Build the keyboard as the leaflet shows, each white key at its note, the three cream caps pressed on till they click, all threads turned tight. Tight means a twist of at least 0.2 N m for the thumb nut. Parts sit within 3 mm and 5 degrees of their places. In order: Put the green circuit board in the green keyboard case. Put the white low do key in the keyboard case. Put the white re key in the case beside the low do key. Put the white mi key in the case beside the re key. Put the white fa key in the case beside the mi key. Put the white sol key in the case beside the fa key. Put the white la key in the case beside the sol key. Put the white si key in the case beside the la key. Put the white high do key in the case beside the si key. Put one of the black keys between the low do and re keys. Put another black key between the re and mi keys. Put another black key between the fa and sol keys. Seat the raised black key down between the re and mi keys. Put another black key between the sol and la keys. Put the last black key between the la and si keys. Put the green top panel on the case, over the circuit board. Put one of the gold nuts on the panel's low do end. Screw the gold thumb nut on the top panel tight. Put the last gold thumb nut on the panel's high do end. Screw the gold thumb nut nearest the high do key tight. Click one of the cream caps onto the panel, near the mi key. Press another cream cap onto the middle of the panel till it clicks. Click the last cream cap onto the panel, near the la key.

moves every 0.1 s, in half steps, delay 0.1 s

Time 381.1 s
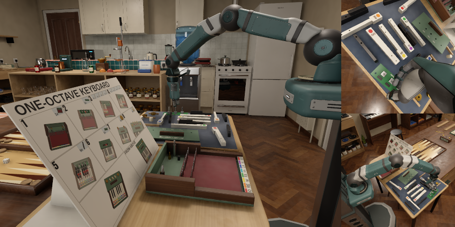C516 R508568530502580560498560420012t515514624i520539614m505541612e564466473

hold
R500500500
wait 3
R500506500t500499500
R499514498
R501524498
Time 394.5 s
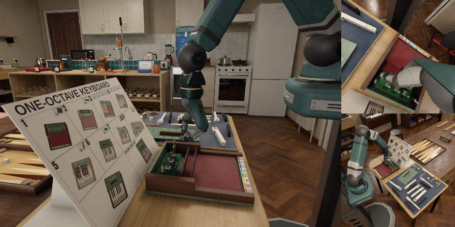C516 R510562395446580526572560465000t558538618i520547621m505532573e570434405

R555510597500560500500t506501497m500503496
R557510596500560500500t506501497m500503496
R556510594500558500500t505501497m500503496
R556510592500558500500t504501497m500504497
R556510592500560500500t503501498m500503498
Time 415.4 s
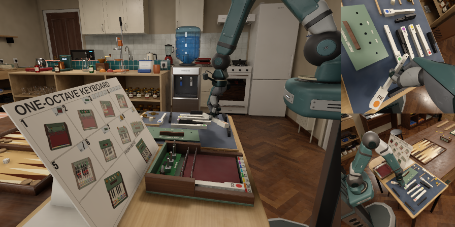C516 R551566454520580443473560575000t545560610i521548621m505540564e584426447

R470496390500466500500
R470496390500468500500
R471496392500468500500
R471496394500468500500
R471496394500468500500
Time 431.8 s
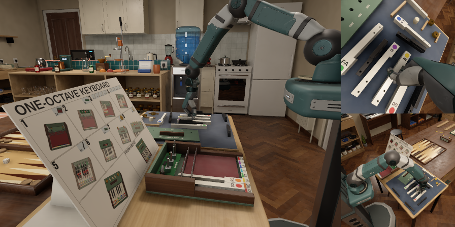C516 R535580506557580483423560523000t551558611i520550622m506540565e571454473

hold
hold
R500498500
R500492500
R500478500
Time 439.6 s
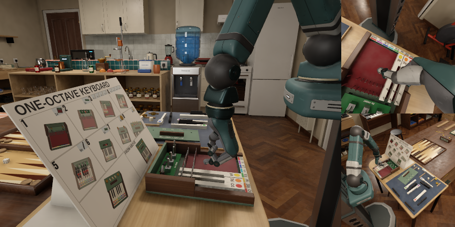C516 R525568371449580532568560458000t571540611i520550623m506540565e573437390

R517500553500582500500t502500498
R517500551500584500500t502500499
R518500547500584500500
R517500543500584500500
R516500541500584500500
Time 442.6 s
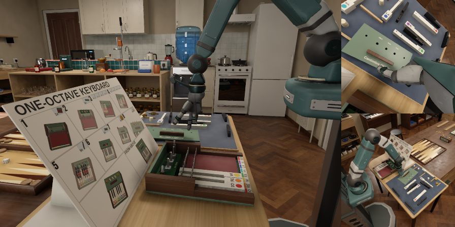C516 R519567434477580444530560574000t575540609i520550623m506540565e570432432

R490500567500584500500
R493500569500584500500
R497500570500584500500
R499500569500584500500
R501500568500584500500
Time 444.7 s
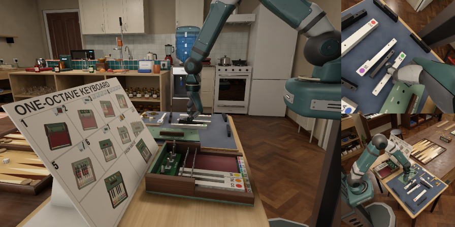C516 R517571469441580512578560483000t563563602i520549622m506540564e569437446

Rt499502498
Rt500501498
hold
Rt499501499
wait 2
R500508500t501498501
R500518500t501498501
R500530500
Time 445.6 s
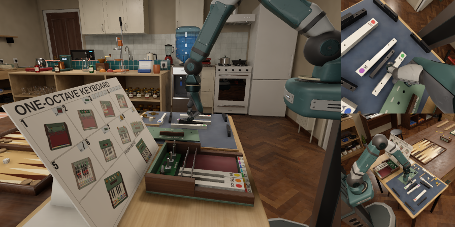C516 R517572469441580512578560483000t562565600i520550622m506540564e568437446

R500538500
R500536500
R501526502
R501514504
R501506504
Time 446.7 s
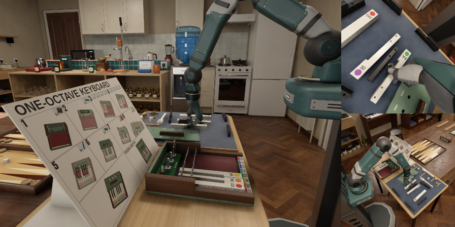C516 R517580470441580512578560484000t558565602i520550622m506540564e564443448

Rt497499502
Rt496499502
Rt496500501
Rt496500501
Rt496501501i500499500
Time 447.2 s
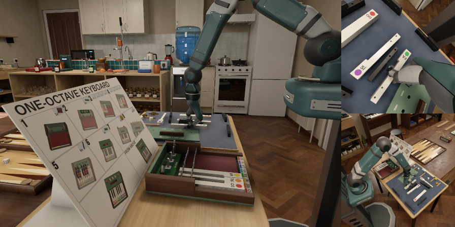C516 R517580470441580512578560484000t553563605i520550622m506540564e564443448

Rt496501501i500498500
Rt496502501
Rt496502500
Rt496501501i501500500
R500498500
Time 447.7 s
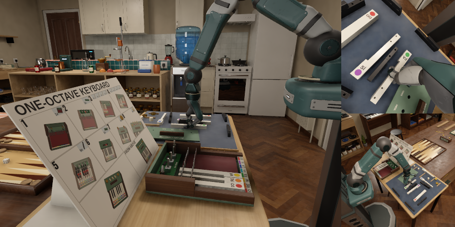C516 R517580470441580512578560484000t550563606i520549623m506540564e564443448

R500492500t497500501i500501500
R500476500
R500462500
R500452494500492500500
R498452486500480500500
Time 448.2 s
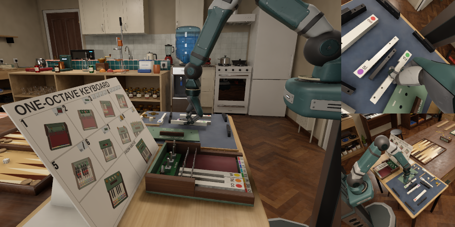C516 R517574470441580512578560484000t550563606i520549622m506540564e566440447

R497464468500458500500
R494480452500438500500
R495492441500424500500
R496496437500418500500
R500496435500416500500
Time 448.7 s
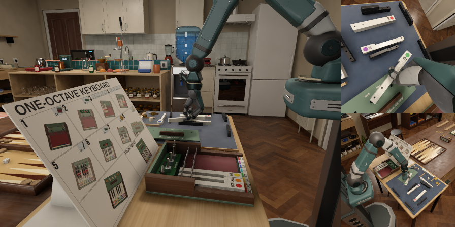C516 R516568458442580483577560523000t550563606i520549622m506540564e570434442

R503496432500414500500
R506496434500414500500
R510498435500414500500
R513498436500414500500
R515496435500414500500
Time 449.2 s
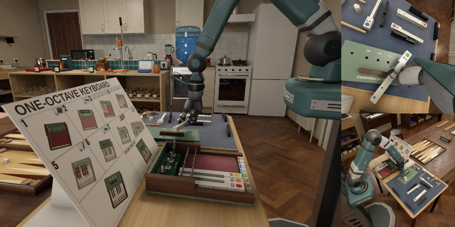C516 R519567439471580447539560570000t550563606i520549622m506540564e571432435

R518496439500416500500
R519496443500416500500
R520498446500414500500
R522498448500414500500
R523496450500414500500
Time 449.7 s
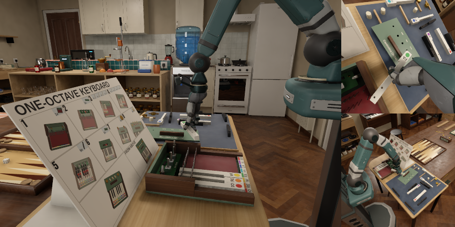C516 R525566423515580442479560577000t550563606i520549622m506540564e571431429

R523496452500414500500
R525498455500416500500
R524498460500416500500
R521496465500414500500
R520496467500414500500
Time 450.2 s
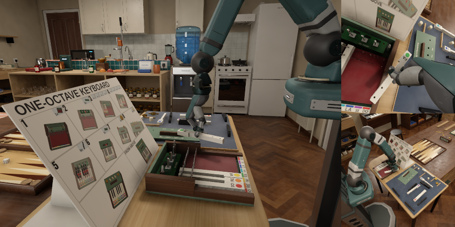C516 R533566413552580469431560541000t550563606i520549622m506540564e572430422

R518496468500416500500
R516496468500416500500
R513496471500416500500
R511498474500414500500
R507498475500414500500
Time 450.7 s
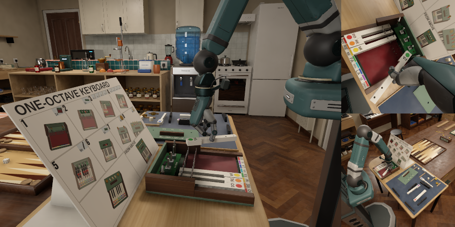C516 R537565406558580514422560481000t550563606i520549622m506540564e573430415

R505498474500416500500
R500496473500416500500
R499496473500416500500
R494496473500414500500
R494498471500414500500
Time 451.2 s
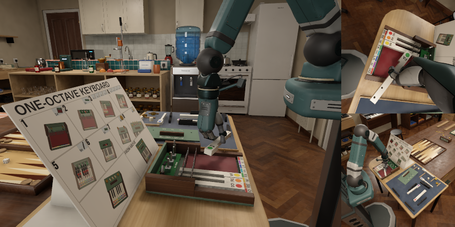C516 R537564401532580551457560433000t550563606i520549622m506540564e574430409

R491498469500414500500
R487498468500414500500
R484496465500416500500
R485496463500416500500
R484496459500416500500
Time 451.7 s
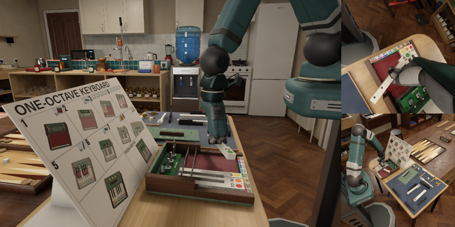C516 R532563392487580559516560422000t550563606i520549622m506540564e575430403

R483498455500416500500
R482498451500414500500
R484498451500416500500
R486500450500420500500
R487504454500426500500
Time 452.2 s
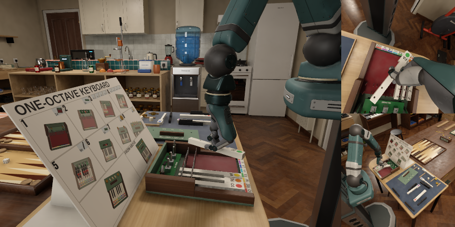C516 R526563379450580534566560455000t550563606i520549622m506540564e576432397

R490514465500446500500
R496524478500468500500
R497522490500486500500
R499516498
R501508502
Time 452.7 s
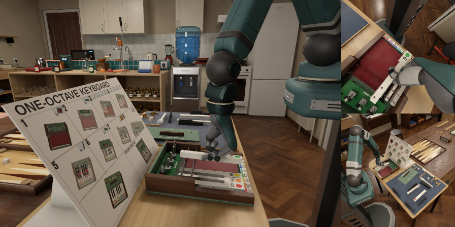C516 R524567372442580515577560480000t550563606i520549622m506540564e574435392

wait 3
R500500500
hold
hold
R502504501500496500500
R505510503500494500500
R503514503500494500500
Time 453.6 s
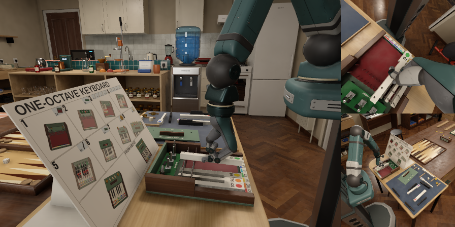C516 R524568372442580514578560481000t550563606i520549622m506540564e574436392

R502516501500496500500
R501516502
R500514500500498500500
R500514500
R502516499500498500500
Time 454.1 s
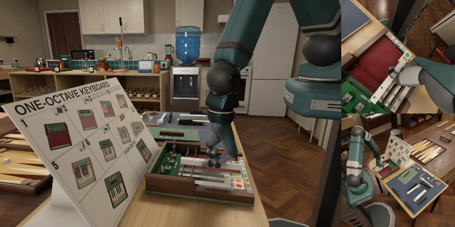C516 R524572372441580513578560483000t550563606i520549622m506540564e572438391

R500514500
R500510500500502500500
R500506500500504500500
R499504498500506500500
hold
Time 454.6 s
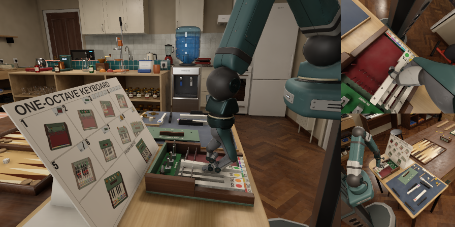C516 R524575372441580513578560482000t550563606i520549622m506540564e570440390

hold
hold
Rt504494503i500499500
Ri500500499
Rt503494503i500501500
Rt504493503i500501500
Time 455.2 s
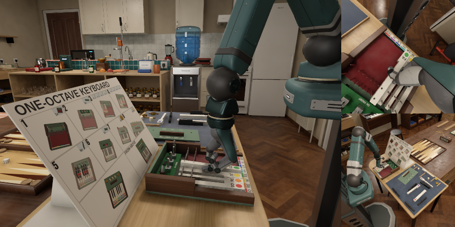C516 R524575372442580514578560481000t553559608i520548622m506540564e570440389

Rt502493504
Rt502493503
Rt502493503
Rt502493503
Rt502493503
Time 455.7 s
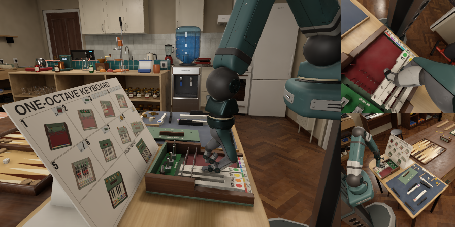C516 R524575372442580514578560481000t556549613i520548622m506540564e570440389

Rt502493502
Rt502494501
Rt502495501
R500498500t512494497
R500492500t512496496
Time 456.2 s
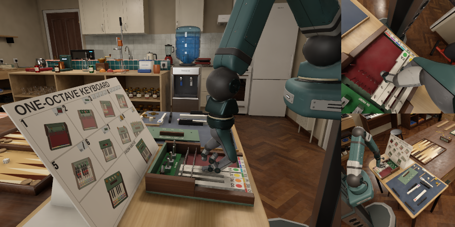C516 R524575372442580514578560481000t560540616i520548622m506540564e570440389

R500484500t510499496
R500468500t506502496
R500454500t504504496
R500446500
R500446500t501502499
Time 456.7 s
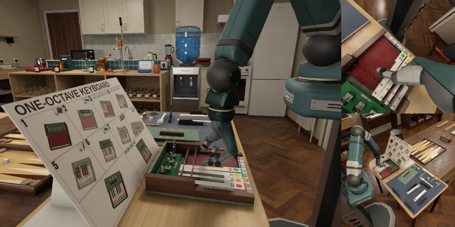C516 R524569372441580514578560481000t574538610i520548622m506540564e573436391

R498460501t500501500
R498474501
hold
R500496500
hold
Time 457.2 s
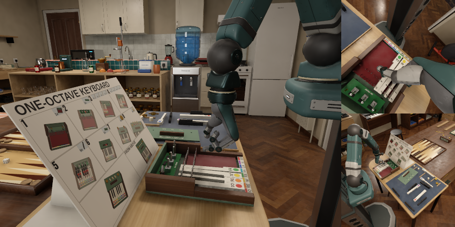C516 R524560372442580514578560481000t575540609i520548622m506540564e578431394

hold
B505500500
B517500500
B533500501
B543500501
B544500501
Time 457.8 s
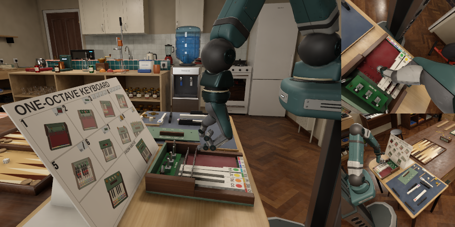C516 R519560374441580514578560482000t575541609i520548622m506540564e572431397

B534500501
B517500501
hold
hold
hold
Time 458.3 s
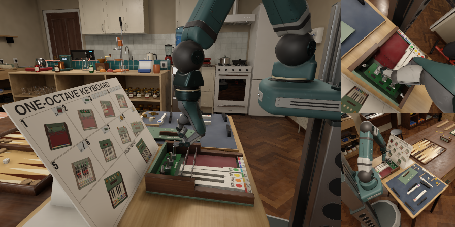C516 R505560379442580514578560482000t575541609i520548622m506540564e559431402

hold
hold
hold
R502500499
R504502499
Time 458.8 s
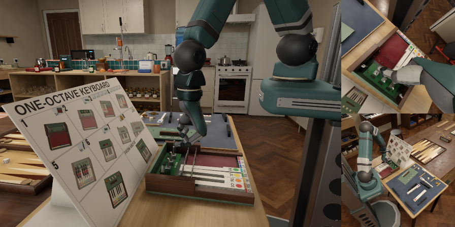C516 R506560379441580514578560482000t575541609i520548622m506540564e559431401

R508506498
R510508497
R511508495
R513508494
R513510496
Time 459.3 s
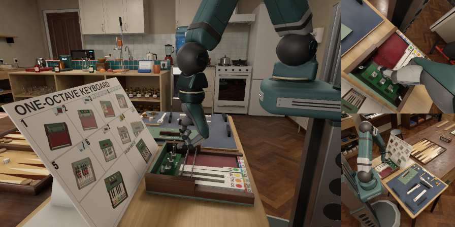C516 R507562378441580514578560482000t575541609i520548622m506540564e560431401

R512510497
R511508495
R511508495
R513510496
R513510496
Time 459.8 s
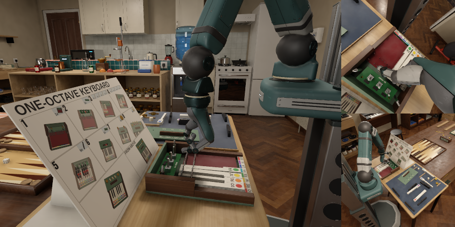C516 R511564377441580514578560482000t575541609i520548622m506540564e560432399

R513510494
R513510494
R511510495
R512508497
R512508497
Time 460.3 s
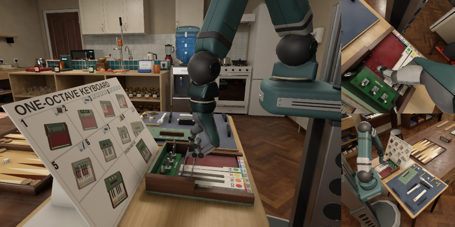C516 R514567376442580514578560482000t575541609i520548622m506540564e560433397

R513508494
R513510494
R513510494
R512508497
R512508497
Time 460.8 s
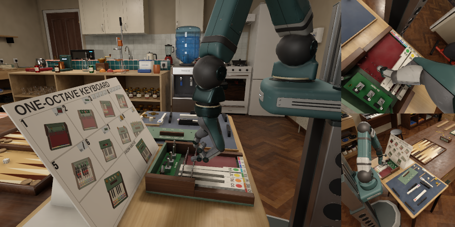C516 R517569374442580514578560482000t575541609i520548622m506540564e560434395

R513510494
R513510494
R513510496
R512508497
R511508495
